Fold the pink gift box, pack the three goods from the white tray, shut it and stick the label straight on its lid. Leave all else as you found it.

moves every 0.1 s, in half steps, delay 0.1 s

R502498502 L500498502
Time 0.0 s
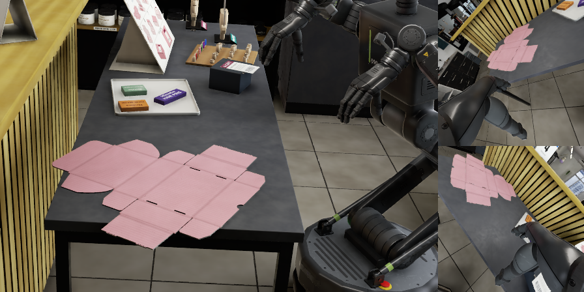C526 R562658730500600500409500459096t515488623i521606624m504606625r487607622l472604602e552617812 L607666654500600500591500541096t515512623i521394624m504394625r488393622l472396602e684661627

B501502498
B502508492
R500498502 L502498502 B505517484
B508525475
B511533468
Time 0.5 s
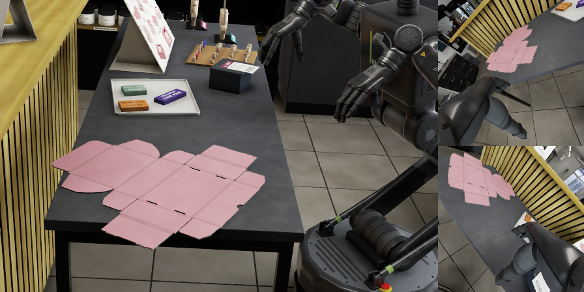C526 R562658729500600500408500462096t515488623i521606624m504606625r487607622l472604602e554617811 L605666653500600500592500538096t515512623i521394624m504394625r488393622l472396602e681661624

B513540461
B515547455
B517552449
B520558444
B521561440
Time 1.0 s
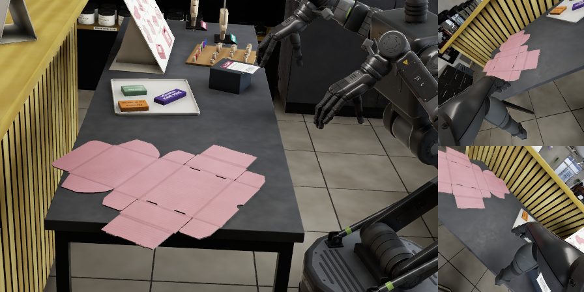C526 R559658721500600500403500477096t515488623i521606624m504606625r487607622l472604602e564617805 L589666639500600500597500523096t515512623i521394624m504394625r488393622l472396602e662661600

B522564437
B523565435
B524566435
B523565435
B522564436
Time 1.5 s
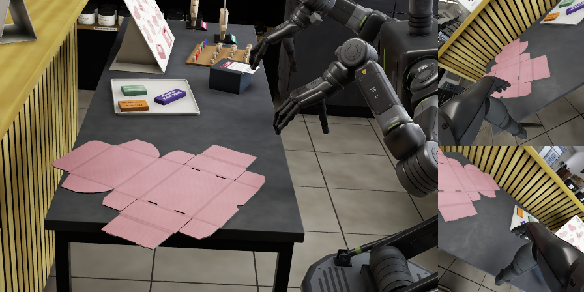C526 R553658711500600500400500500096t515488623i521606624m504606625r487607622l472604602e577617791 L563666623500600500600500500096t515512623i521394624m504394625r488393622l472396602e626661570

B522562439
L502496504 B521559442
B519555446
B516549451
B514543458
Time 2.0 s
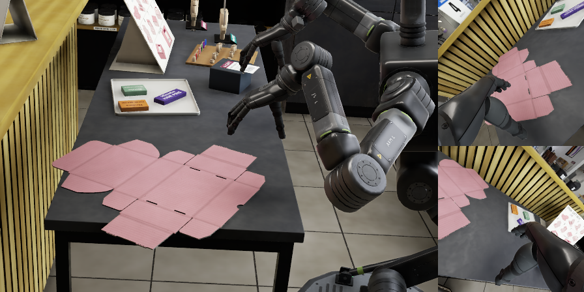C526 R545658703500600500402500521096t515488623i521606624m504606625r487607622l472604602e586617777 L537666615500600500598500479096t515512623i521394624m504394625r488393622l472396602e585661550

B512536465
B509528473
B506520480
B503513487
hold
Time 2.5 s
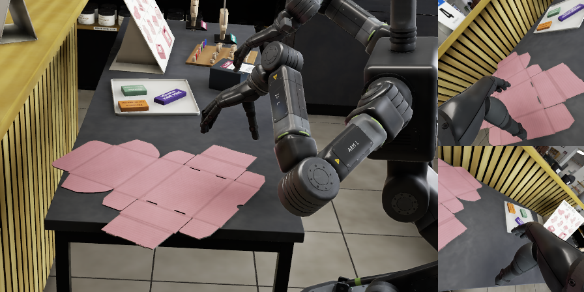C526 R541658700501600500405500532096t515488623i521606624m504606625r487607622l472604602e590617768 L523666614500600500595500468096t515512623i521394624m504394625r488393622l472396602e561661543

hold
hold
hold
hold
hold
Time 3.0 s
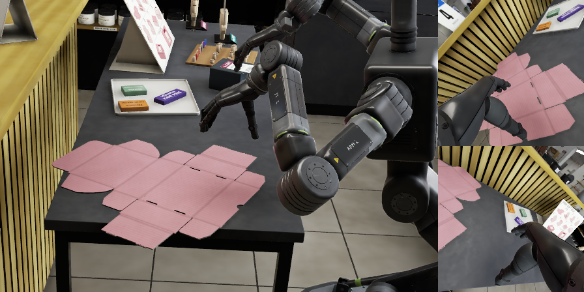C526 R541658700500600500405500532096t515488623i521606624m504606625r487607622l472604602e590617767 L523666614500600500595500468096t515512623i521394624m504394625r488393622l472396602e560661542

hold
hold
hold
R502500500
R504502494496500498500
R506506486492498496500
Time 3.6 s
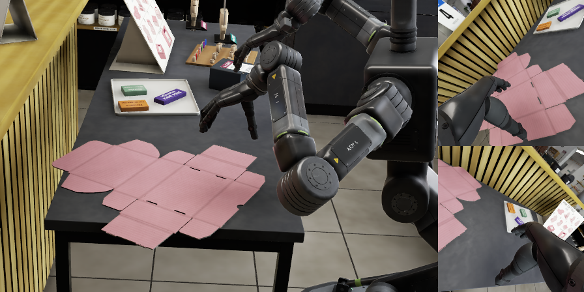C526 R541659700500600500405500532096t515488623i521606624m504606625r487607622l472604602e590617767 L523666614500600500595500468096t515512623i521394624m504394625r488393622l472396602e560661542

R508510476488498494500e496500498
R512516466482496490500e496496494
R516518456476496488500e496500496
R522518446470498486500e494506498
R525520438466498482500e492504494
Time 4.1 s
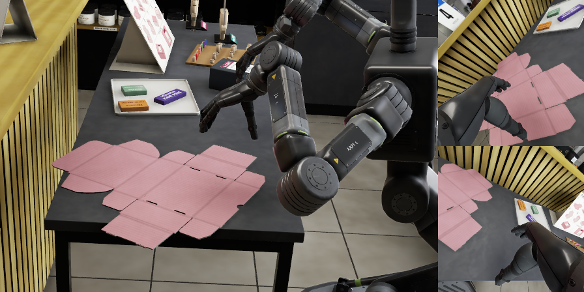C526 R544662690509598485405513529096t515488623i521606624m504606625r487607622l472604602e589617766 L523666614500600500595500468096t515512623i521394624m504394625r488393622l472396602e560661542

R529518428462500476500e490502492
R533514422456502474500e490502490
R539508414450504470500e490508492
R541502410448508466500e488508492
R539488406444512461500e488504490
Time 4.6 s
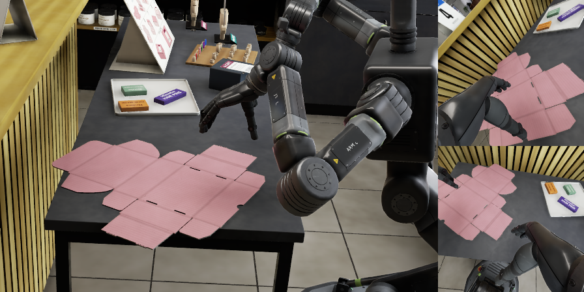C526 R553666669529582450412543520096t515488623i521606624m504606625r487607622l472604602e587618764 L523666614500600500595500468096t515512623i521394624m504394625r488393622l472396602e560661542

R537480406440518457500e486508486
R531466408438524453500e486510486
R523456412438528447500e486512490
R509446418437532443500e484510484
R493438426435538439500e486508486
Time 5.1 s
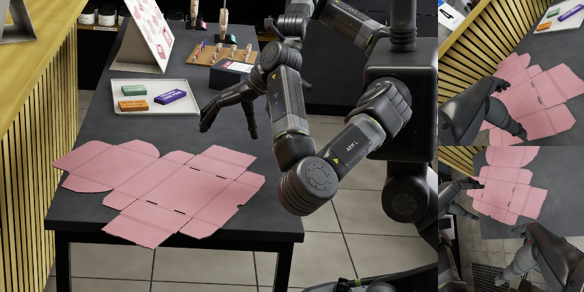C526 R561657643539529413441581501096t515488623i521606624m504606625r487607622l472604602e583620761 L523666614500600500595500468096t515512623i521394624m504394625r488393622l472396602e560661542

R475438438437544435500e484514484
R456438450437548431500e484514484
R436444467439552431500e484514484
R418456483441558429500
R404474501445560426500
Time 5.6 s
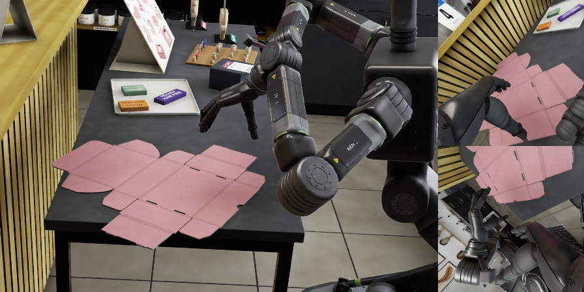C526 R548640629497465406489593466096t515488623i521606624m504606625r487607622l472604602e579623756 L523666614500600500595500468096t515512623i521394624m504394625r488393622l472396602e560661542

R396490517447564428500
R392508533447568426500e484510478
R396520541443568419500e482518478
R410530541433566407500e478528474
R432536531425562399500e474534464
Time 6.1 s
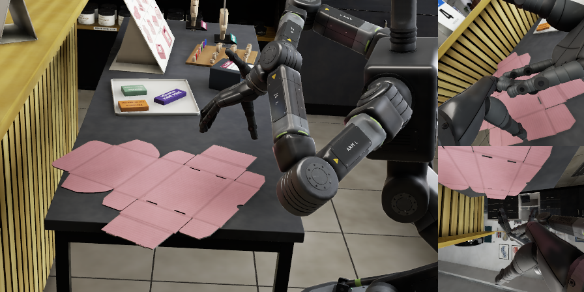C526 R518640637423459452514563423096t515488623i521606624m504606625r487607622l472604602e575626752 L523666614500600500595500468096t515512623i521394624m504394625r488393622l472396602e560661542

R456546520423554401500e476534464
R478556510423548407500e478534464
R496560500429542415500e480534466
R510560494433540421500e482534466
R516558490437538425500e484530468
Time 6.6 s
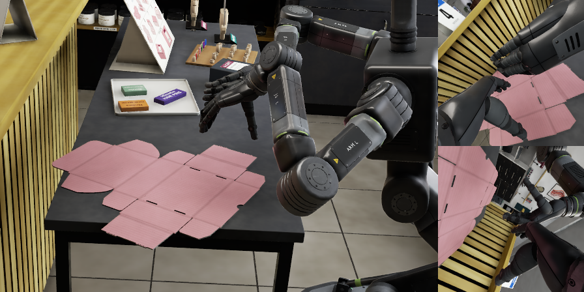C526 R509657642403525501498494400096t515488623i521606624m504606625r487607622l472604602e569635743 L523666614500600500595500468096t515512623i521394624m504394625r488393622l472396602e560661542

R524556486441538429500e486530468
R530554486447538434500e488530470
R534548486453538440500e490526470
R534542486457536444500e492524472
R534538486464534448500e492522474
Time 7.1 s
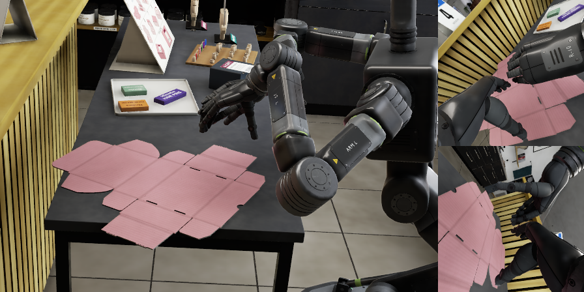C526 R517673638436577505452465420096t515488623i521606624m504606625r487607622l472604602e566642736 L523666614500600500595500468096t515512623i521394624m504394625r488393622l472396602e560661542

R534532486468532454500e494520476
R534528488474530460500e494518478
R532520488478526466500e496514480
R528518490482522470500e496514484
R522512492486518476500e498510486
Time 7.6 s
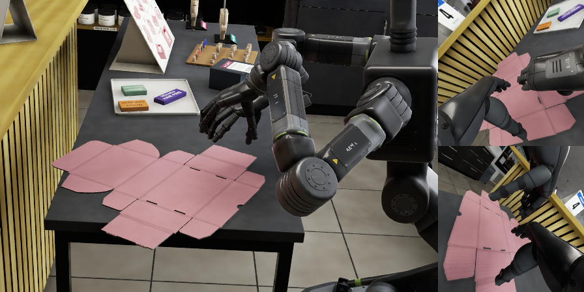C526 R526682635469595495421472445096t515488623i521606624m504606625r487607622l472604602e565647731 L523666614500600500595500468096t515512623i521394624m504394625r488393622l472396602e560661542

R518510496490516482500e498510488
R514506498492510488500e500506492
R510504498496506492500
R506498500
hold
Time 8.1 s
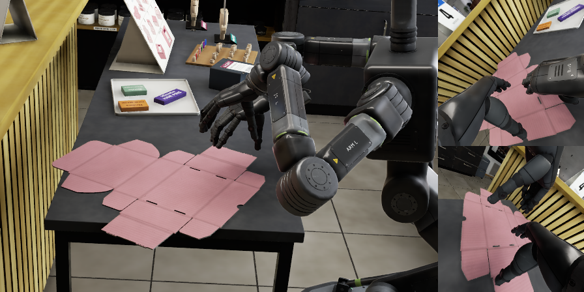C526 R530684633481598491413479456096t515488623i521606624m504606625r487607622l472604602e565649728 L523666614500600500595500468096t515512623i521394624m504394625r488393622l472396602e560661542

R502496502500500500500
R502498502
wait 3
R504496502
hold
R504496502
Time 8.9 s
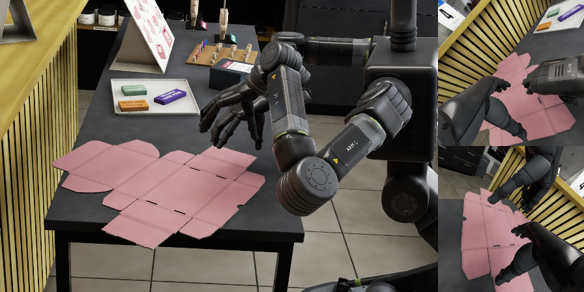C526 R530684633482598491413480456096t515488623i521606624m504606625r487607622l472604602e565649728 L523666614500600500595500468096t515512623i521394624m504394625r488393622l472396602e560661542

hold
hold
R502514502 L472510490502508502500
R502532502 L440522479502514504500
R502544500 L418530469504518506500
R502540500 L412530469504520508500
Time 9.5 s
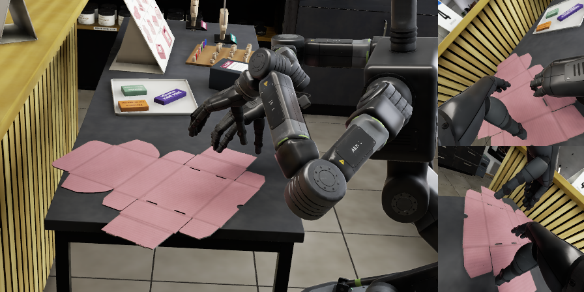C526 R530689633482598491413480456096t515488623i521606624m504606625r487607622l472604602e565651729 L515669611499600501592501462096t515512623i521394624m504394625r488393622l472396602e564661539

R502524502 L410530467504522508500
R502508502 L408532467504522508500
L406532467506522508500
L406534467506522508500
L408532467504522508500
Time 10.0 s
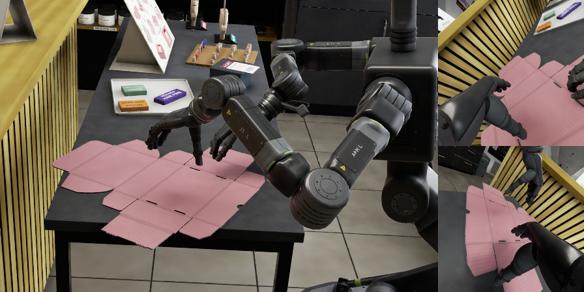C526 R530693633482598491413479456096t515488623i521606624m504606625r487607622l472604602e565655729 L491678602494600506583508445096t515512623i521394624m504394625r488393622l472396602e566665539

L408532467504522508500
L408532467504522508500
L408532465504522508500
L410532467504522508500
L412530467504522510500
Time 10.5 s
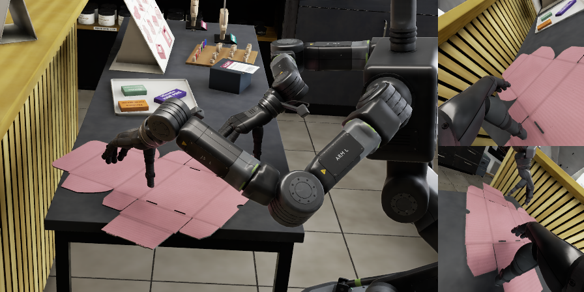C526 R530693633482598491413480456096t515488623i521606624m504606625r487607622l472604602e565655729 L467687593491599512570515430096t515512623i521394624m504394625r488393622l472396602e557672549

L418528471504520508500
L432522477502516506500
L460512488500510504500
hold
hold
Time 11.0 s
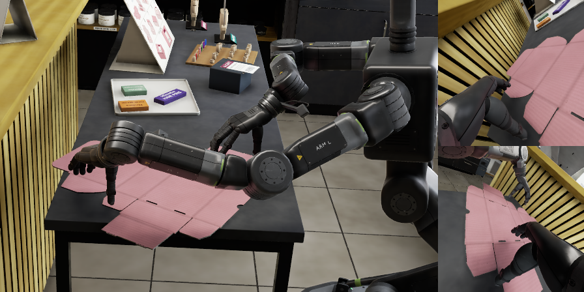C526 R530693633482598491413480456096t515488623i521606624m504606625r487607622l472604602e565655729 L450694587489598517559520422096t515512623i521394624m504394625r488393622l472396602e542668564

hold
L502496500500500502500
hold
hold
R498510502498500502500 L510518506
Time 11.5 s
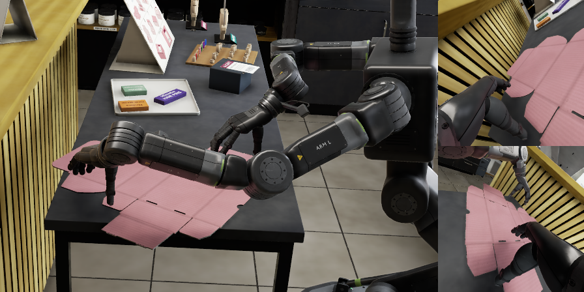C526 R530693633482598491413480456096t515488623i521606624m504606625r487607622l472604602e565655729 L450694587488598516559521422096t515512623i521394624m504394625r488393622l472396602e542668564

R494522500 L514538508
R490530500 L512534506
R492526500e500510496
R496516502
hold
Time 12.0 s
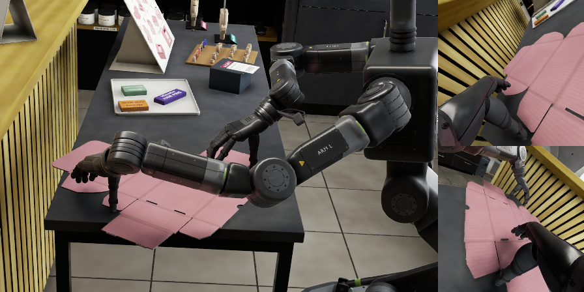C526 R528699633481598490413479456096t515488623i521606624m504606625r487607622l472604602e566658729 L451699588487598517559521422096t515512623i521394624m504394625r488393622l472396602e544672564

hold
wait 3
L504496502
L504494504
hold
L504496502
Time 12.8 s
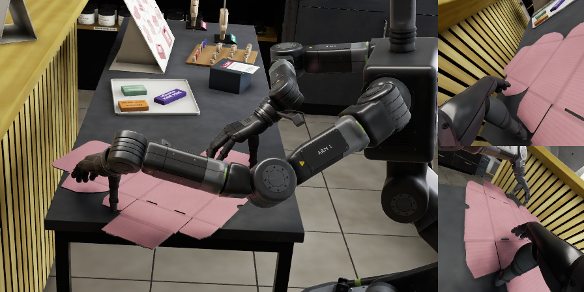C526 R528699633481598490413479456096t515488623i521606624m504606625r487607622l472604602e566658729 L451699588487598516559521422096t515512623i521394624m504394625r488393622l472396602e544672563

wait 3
R502502500 L502500500
R502508500 L502504500
R502512500 L502506502
R502498502 L504494502
hold
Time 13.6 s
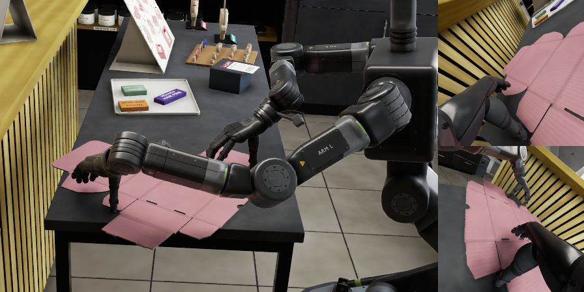C526 R528700633482598490413479456096t514487623i521606624m504606625r487607622l472604602e566658728 L451700588487598516559521422096t515512623i521394624m504394625r488393622l472396602e544672564

hold
hold
Rt501501500
hold
R498500500 L506500502
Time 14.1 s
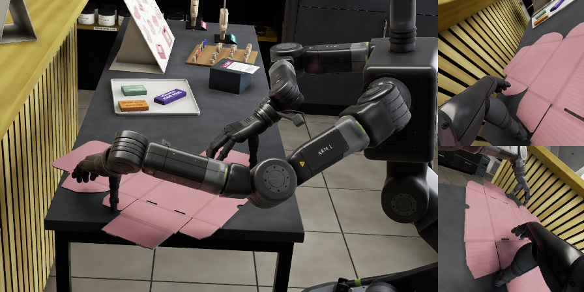C526 R528699633481598490413479456096t515487623i521606624m504606625r487607622l472604602e566659729 L452699588488598516559521422096t515512623i521394624m504394625r488393622l472396602e544672563

R490502498500500500500 L514504504502498500500
R486504510 L528504506
R490502536t500504502 L540502506
R495502564 L554504510
R495502582t497504501e523496572 L564502513t503500500
